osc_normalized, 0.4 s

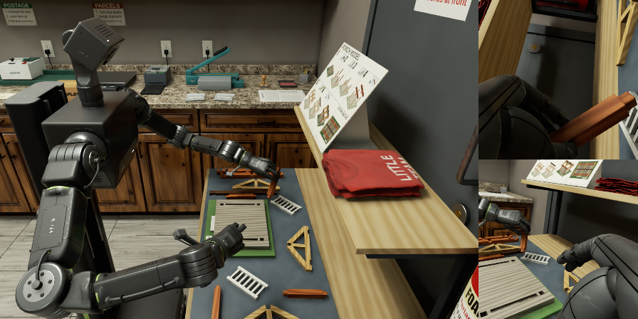R 444 -283 211, -14 64 -76, 77 55 32, 81, tips 13 -11 103, 20 89 104, 5 90 105, -8 34 56, -18 32 50. L 616 135 124, 72 13 -68, -52 76 -40, 13, tips 13 -27 105, 18 -53 107, 0 -52 110, -8 -33 55, -18 -33 50. Base. Camera 481 -918 812, 0 87 -50, 100 0 0

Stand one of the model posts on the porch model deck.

[0.000, 0.000, 0.000, 0.000, 0.000, 0.000, -1.00, 0.000, 0.000, 0.000, 0.000, 0.000, 0.000, 0.000, 0.000, 0.000, 0.000, 0.000, 0.000, 0.000, 0.000, 0.000, -0.172, -0.141, 0.044, 0.265, -0.277, -0.254, 1.00, 0.000, 0.000, 0.000, 0.000, 0.000, 0.000, 0.000, 0.000, 0.000, 0.000, 0.000, 0.000, 0.000, 0.000, 0.000, 0.000, 0.000, 0.000]
